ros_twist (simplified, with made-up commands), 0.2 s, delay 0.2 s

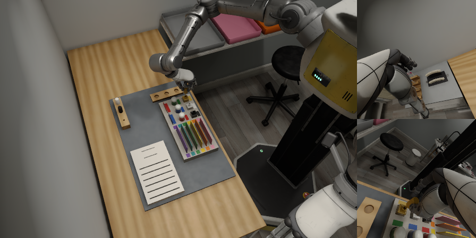R 366 -495 133, -3 1 -100, -89 45 4, 11, tips 16 37 133, 26 65 135, 6 63 134, -11 47 60. L 648 222 557, 0 0 -100, -100 0 0, 104, tips 9 10 133, 25 -112 135, 7 -113 135, -11 -113 131. Base. Camera 920 198 1156, -34 -46 -82, -81 59 0

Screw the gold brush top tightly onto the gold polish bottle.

right_twist: {linear: {x: 0.000, y: -0.001, z: -0.028}, angular: {x: 0.00, y: 0.00, z: 0.00}}
right_gripper: {position: 0.000}
right_thumb: {thumb_x: 0.000, thumb_y: 0.000, thumb_z: 0.000}
right_index: {index_x: 0.000, index_y: 0.000, index_z: 0.000}
right_middle: {middle_x: 0.000, middle_y: 0.000, middle_z: 0.000}
right_ring: {ring_x: 0.000, ring_y: 0.000, ring_z: 0.000}
left_twist: {linear: {x: 0.000, y: 0.000, z: 0.000}, angular: {x: 0.00, y: 0.00, z: 0.00}}
left_gripper: {position: 0.104}
left_thumb: {thumb_x: 0.000, thumb_y: 0.000, thumb_z: 0.000}
left_index: {index_x: 0.000, index_y: 0.000, index_z: 0.000}
left_middle: {middle_x: 0.000, middle_y: 0.000, middle_z: 0.000}
left_ring: {ring_x: 0.000, ring_y: 0.000, ring_z: 0.000}
cmd_vel: {linear: {x: 0.000, y: 0.000}, angular: {z: 0.00}}
